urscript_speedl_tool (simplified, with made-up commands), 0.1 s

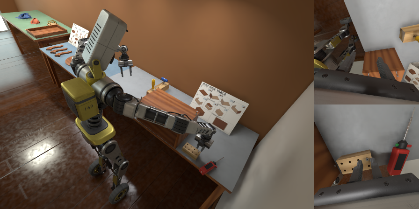R 393 951 642, 0 100 0, 76 0 -65, 23. L -187 747 1189, 13 94 -32, 93 0 36, 60. Base. Camera 1780, 6 66 75, 100 -9 0

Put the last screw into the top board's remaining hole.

right: speedl(in_tool([-0.001, 0.001, 0.041, 0.00, 0.00, 0.00]), a=5)
right: rq_move(202)
left: speedl(in_tool([0.000, 0.000, 0.000, 0.00, 0.00, 0.00]), a=5)
left: rq_move(115)
set_base([0.000, 0.000, 0.00])
